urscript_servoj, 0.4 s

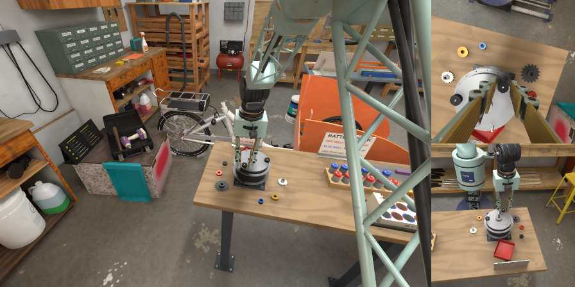R joints -28 36 104 0 40 -167, 699 349 146, 0 0 -100, -25 97 0, 35. Torso joints 148. Base. Camera 61 241 732, 74 29 -60, 36 -93 0
servoj([-0.4807, 0.6273, 1.8172, 0.0023, 0.6964, -2.9205])
rq_move(204)
set_torso([0.148])
set_base([0.000, 0.000, 0.0000])

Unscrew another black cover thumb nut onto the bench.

servoj([-0.4808, 0.6266, 1.8171, 0.0022, 0.6968, -2.6528])
set_base([0.000, 0.000, 0.0002])
